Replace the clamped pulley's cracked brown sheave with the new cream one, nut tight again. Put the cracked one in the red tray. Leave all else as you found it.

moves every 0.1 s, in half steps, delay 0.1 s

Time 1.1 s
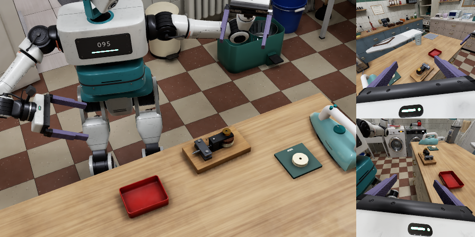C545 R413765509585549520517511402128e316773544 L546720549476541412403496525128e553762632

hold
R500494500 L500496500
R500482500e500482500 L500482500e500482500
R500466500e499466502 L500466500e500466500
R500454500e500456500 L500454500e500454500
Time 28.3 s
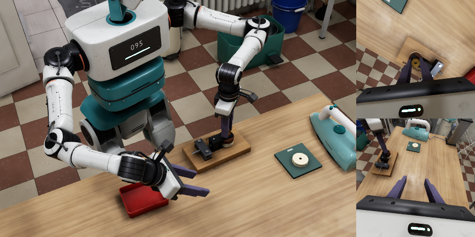C545 R507760437563571532546500411062e408738458 L533788512500600500479500402027e563729580

L500500500500390500500
L500500500500390500500
L500500500500398500514
L500500500500436500500
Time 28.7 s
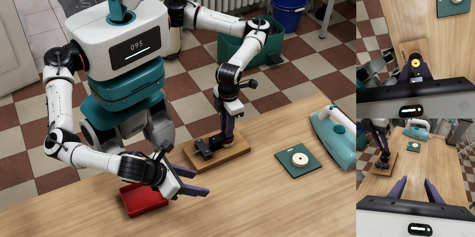C545 R507760437563571532546500411062e408738458 L533788512500600500550500413027e563730580

hold
hold
L500500500500500500500
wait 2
L500500500500546500500
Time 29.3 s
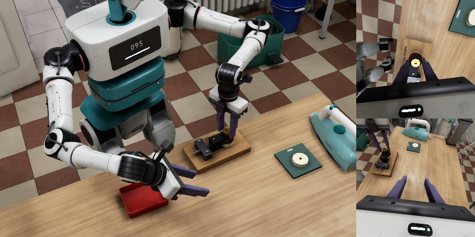C545 R507760437563571532546500411062e408738458 L533788512500600500572500431041e563730580

L500500500500594500500
L500500500500608500500
L500500500500608500500
L500500500500610500500
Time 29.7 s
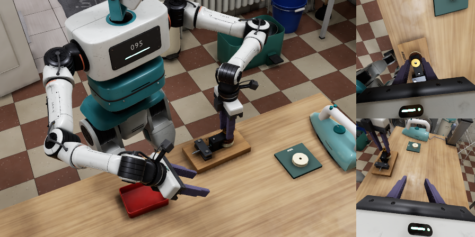C545 R507760437563571532546500411062e408738458 L533788511500600500515500401041e563730580

L500500500500610500500e502488501
L500500500500610500500
L500500500500610500500
L500500500500610500500
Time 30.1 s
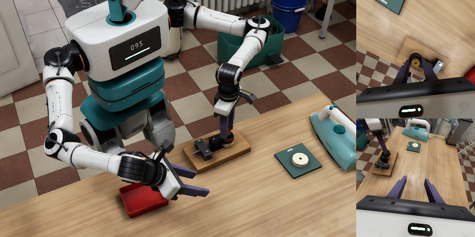C545 R507760437563571532546500411062e408738458 L533788512500600500436500423041e563728580

L500500500500610500500
L500500500500610500500
L500500500500610500500
L500500500500610500500
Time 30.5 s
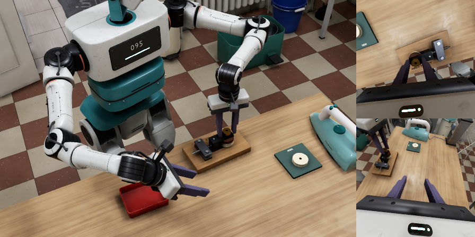C545 R507760437563571532546500411062e408738458 L533788512500600500400500495041e563728580

L500500500500610500500
L500500500500610500500
L500500500500610500500
L500500500500610500500
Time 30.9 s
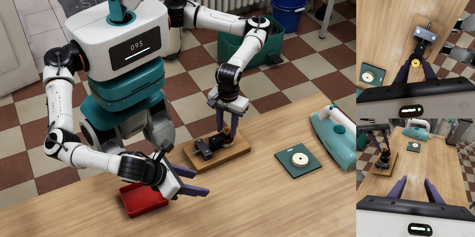C545 R507760437563571532546500411062e408738458 L533788512500600500430500571041e563727580

L500500500500608500500
L500500500500608500500
L500500500502610501500e499490497
L500500500502610501500
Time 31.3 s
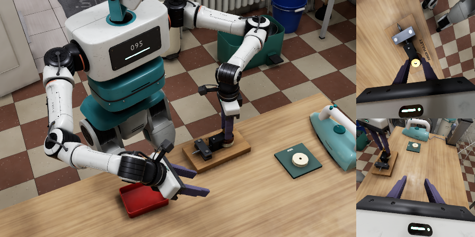C545 R507760437563571532546500411062e408738458 L533788512500600500505500600041e564726580

L500500500500610500500
L500500500500610500500
L500500500500610500500
L500500500500610500500
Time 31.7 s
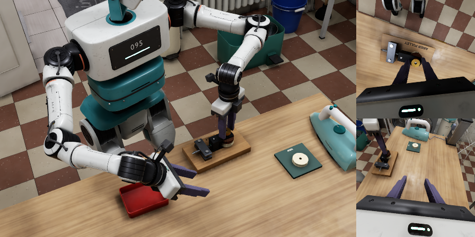C545 R507760437563571532546500411062e408737458 L533788512500600500578500563041e564726580

L500500500500602500500
L500500500500564500500
hold
hold
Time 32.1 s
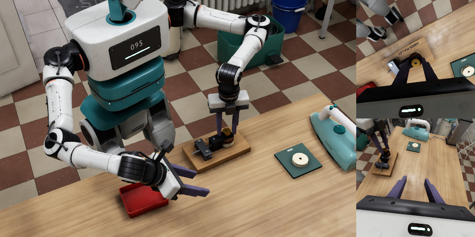C545 R507760437563571532546500411062e408737458 L533788512500600500600500508041e564726580

L500498500498500499460
hold
hold
hold
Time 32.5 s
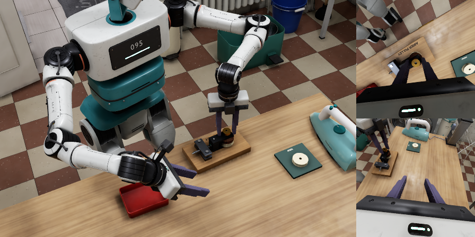C545 R507760437563571532546500411062e408737458 L533788512500600500600500508039e564726580

hold
hold
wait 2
L500500500500454500500
L500500500500406500500
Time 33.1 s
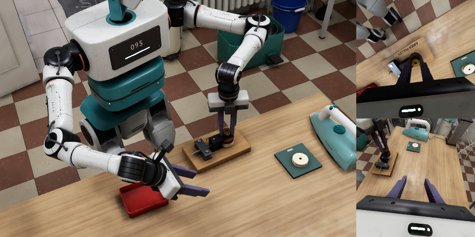C545 R507760437563571532546500411062e408737458 L533788512500600500599500512027e564726580

L500500500500390500500
L500500500500390500500
L500500500500390500500e499496497
L500500500500390500500
